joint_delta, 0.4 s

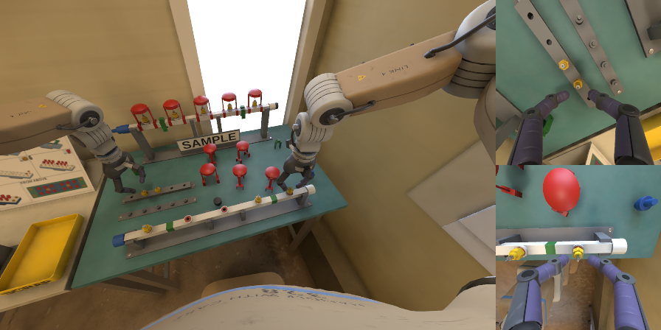R joints 114 20 -126 107 -58 13 -101, 378 -201 129, 0 0 -100, 7 -100 0, 29, tips 0 -23 145, 0 23 146. L joints 94 25 -116 54 -72 17 97, 497 339 82, 0 -1 -100, -92 40 0, 29, tips 0 23 146, 0 -22 146. Torso joints 540. Base. Camera 98 -11 587, 65 -10 -75, -15 -99 0

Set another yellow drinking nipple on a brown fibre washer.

R473496492492511474485501t500500500i500500500 L483495500486513494504501t500500500i500500500 B500500500
